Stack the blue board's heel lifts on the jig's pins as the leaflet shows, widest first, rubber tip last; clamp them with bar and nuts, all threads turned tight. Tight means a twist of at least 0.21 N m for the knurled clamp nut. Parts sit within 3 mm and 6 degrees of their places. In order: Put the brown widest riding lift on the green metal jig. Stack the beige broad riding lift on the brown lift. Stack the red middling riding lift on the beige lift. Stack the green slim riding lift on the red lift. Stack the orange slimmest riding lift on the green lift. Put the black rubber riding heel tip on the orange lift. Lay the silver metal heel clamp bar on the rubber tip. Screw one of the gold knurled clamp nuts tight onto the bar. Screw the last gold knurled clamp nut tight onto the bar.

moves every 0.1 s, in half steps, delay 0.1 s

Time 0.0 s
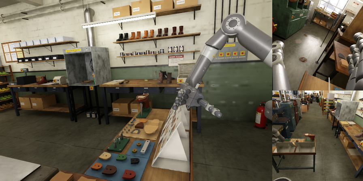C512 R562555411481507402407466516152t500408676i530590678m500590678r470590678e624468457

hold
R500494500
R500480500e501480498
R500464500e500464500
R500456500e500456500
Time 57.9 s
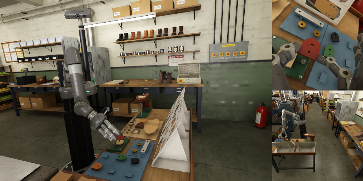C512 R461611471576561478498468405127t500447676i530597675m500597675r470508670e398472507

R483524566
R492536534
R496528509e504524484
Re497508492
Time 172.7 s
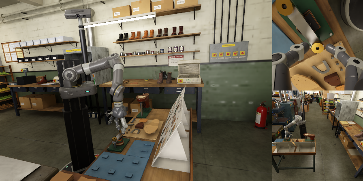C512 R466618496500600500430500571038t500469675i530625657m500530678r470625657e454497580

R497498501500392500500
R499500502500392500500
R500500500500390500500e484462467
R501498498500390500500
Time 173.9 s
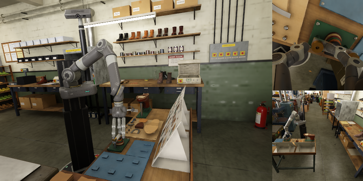C512 R466618496500600500508500400038t500469675i530625657m500529678r470625657e440474556

R500498500500390500500
R500500500500390500500e473486462
R500500500500390500500
R500500500502392501500
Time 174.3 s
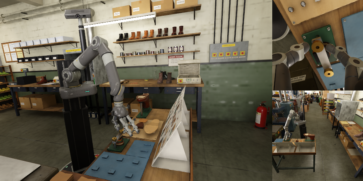C512 R466618496500600500581500441038t500469675i530625657m500529678r470625657e434470547

R498500499502392501500
R498500499500390500500
R500498500500390500500e473492467
R500498500500392500500
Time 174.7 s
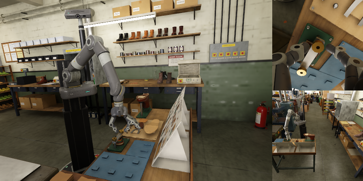C512 R466618496500600500598500522038t500469675i530625657m500529678r470625657e427468538

R500500500500392500500
R498502499500390500500e474500465
R498500499502390501500
R500500500502392501500
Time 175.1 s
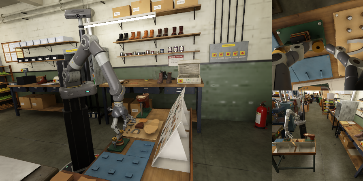C512 R466617496500600499548501588038t500469675i530625657m500529678r470625657e421467530

R500500500500426500500
R500500500501472498500
R502500501501496498500
R500500500
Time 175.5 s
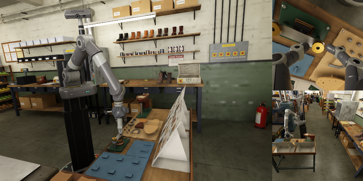C512 R466617496500600500494500600038t500469675i530625657m500529678r470625657e416467525

Rt500501500m500499500
Rt500504500m500496500
hold
Rt500504500m500496500
Rt500504500m500496500
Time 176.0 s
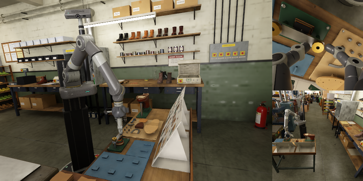C512 R466617496500600500495500600032t500471675i530625657m500527678r470625657e416467524

Rt500504500m500496500
Rm500501500
Rt500501500m500497499r500500501
Rt500508497i500495504m500485495r500495504
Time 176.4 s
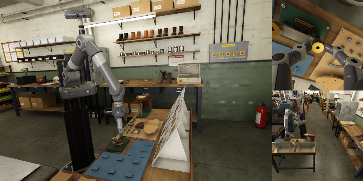C512 R466617496500600500495500600028t500474676i530625657m500525678r470625656e416467524

Rt500515494i500493506m500473489r500493506
Rt500519492i500493506m500469486r500490509
Ri500492506m500470487r500493505
Rt500519493i500492506r500495504
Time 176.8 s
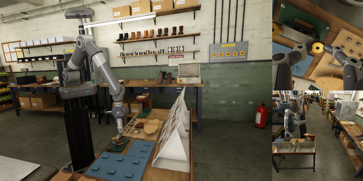C512 R466618496500600500495500600024t500476675i530618663m500523677r470615665e416468524

Ri500492506r500495504
Ri500492505r500493504
Ri500503497m500470487r500504496
Ri500511491r500505497
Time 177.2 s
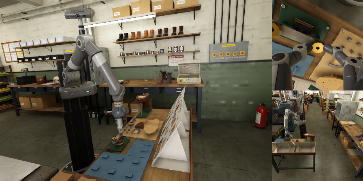C512 R466618496500600500495500600024t500476675i530608669m500523677r470605672e416468524

Ri500512492r500505497
Ri500510493r500505497
Ri500507494r500505496
Ri500505495
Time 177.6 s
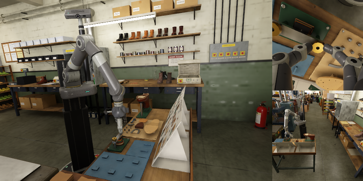C512 R466618496500600500495500600024t500476675i530623659m500523677r470612668e416468524

Ri500504496
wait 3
R500498500500546500500
R500500500500592500500e529496534
R500500500499606502500
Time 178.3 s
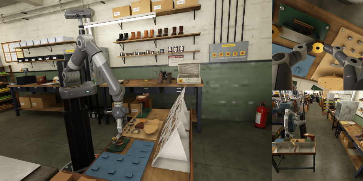C512 R466618496500600500509500600024t500476675i530624658m500523677r470612668e417467525

R500498500499608502500
R500500500500608500500
R500500500500608500500
R501498498500608500500
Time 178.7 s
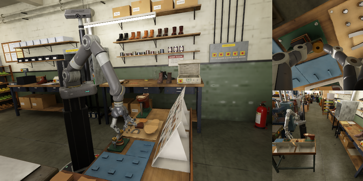C512 R466618496500600500585500552023t500476675i530624658m500523677r470612668e425467535

R501500498500608500500e530506541
R499500497500606500500
R498498499500606500500
R498500499499606502500
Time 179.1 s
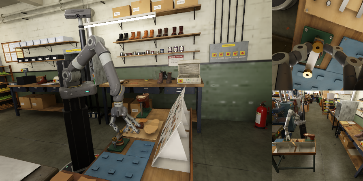C512 R466618496500600501598500482023t500476675i530624658m500522677r470612668e430469542

R499500497499608502500
R498500499500608500500e531518546
R498500499498606499500
R498500499499606502500
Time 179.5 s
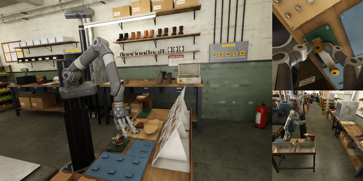C512 R466618496500600501544500410023t500476675i530624658m500522677r470612668e438473553

R498500499500608500500
R498500499500608500500
R496500498500608500500i500504496r500505496
R498500499500608500500r500505496e527534544
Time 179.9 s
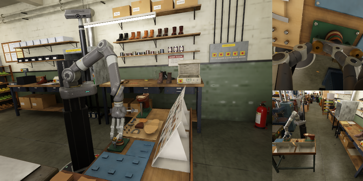C512 R466618496500600500473500404023t500476675i530624658m500522677r470613667e443477560

R498500499500606500500
R497500501500606500500i500504496
R498500499499608502500r500505496
R498500499499608502500
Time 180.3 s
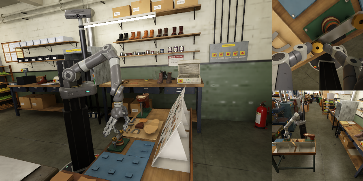C512 R466618496501600500411501455023t500476675i530625656m500522677r470614666e448484569

R498500499500606500500e520546539
R498500499500608500500
R499500502500608500500
R501500503500608500500
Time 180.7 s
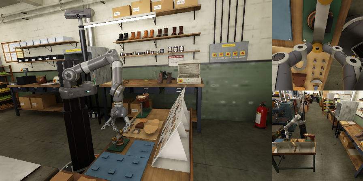C512 R466618496500600500407500536022t500476675i530627655m500521677r470616665e453494577

R500500500500600500500
R500500500500562500500
R500500500500522500500
hold
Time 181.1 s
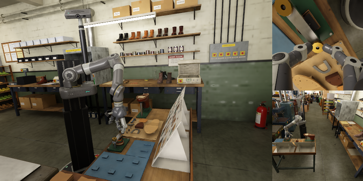C512 R466618496500600500450500586022t500476675i530627655m500521677r470616665e455502582

hold
Rt500514495i500501499m500478491r500503497
Rt500505499m500492498r500501499
Rt500499500i500501500m500501500r500501500
Rt500498500m500502500
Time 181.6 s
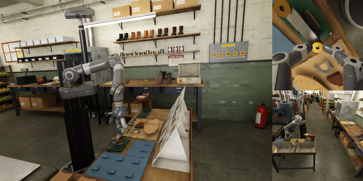C512 R466618496500600500450500587023t500476675i530626656m500522677r470614666e455502582

R500502500t500497500m500503500
Rt500496500m500503500r500501499
Rt500492500i500499501m500507500r500505496
Rr500506495
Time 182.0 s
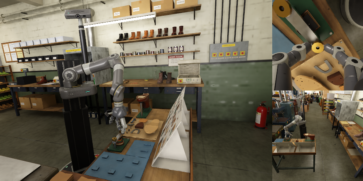C512 R466618496500600500451500587029t500473675i530627655m500525677r470616664e455502582

Ri500498502r500507494
Rr500505496
Rr500503497
hold
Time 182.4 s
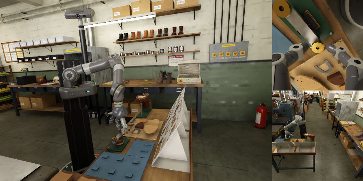C512 R466618496500600500451500587042t500466675i530625656m500531677r470623659e455502582

Rm500501501
Rr500505496
Rr500505496
R500496500t500495500m500504500
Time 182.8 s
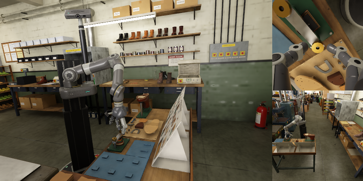C512 R466618496500600500451500587043t500466675i530625657m500532678r470620661e455502582

R497476501t500487501m500513500
R491454505t500487501
R475438518t500490500e486456529
R458428532
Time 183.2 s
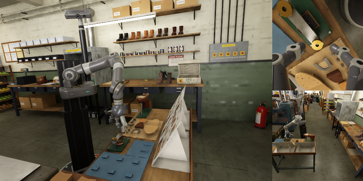C512 R465613496500600500451500587061t500457676i530625657m500542678r470624657e454498584

R447428543
R441430547
R441432547
R444438544
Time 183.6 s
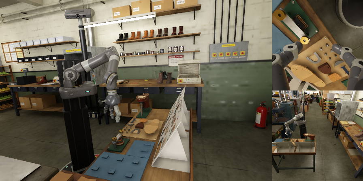C512 R454597505501600499451501587069t500452676i530625657m500545678r470625657e447484594

R455452533
R468466523
R485482511
hold
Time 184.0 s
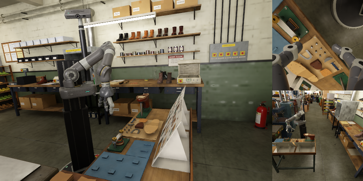C512 R445586513501600499451501587070t500452676i530625657m500545678r470625657e440473602

hold
hold
hold
hold
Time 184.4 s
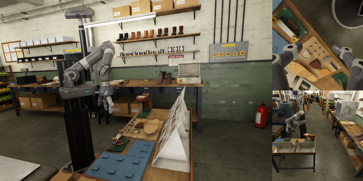C512 R444585513500600500451500587070t500452676i530625657m500545678r470625657e439473602

hold
hold
hold
hold
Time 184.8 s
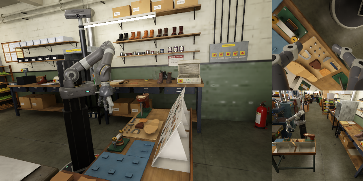C512 R444585513500600500451500587070t500452676i530625657m500545678r470625657e440473602

hold
hold
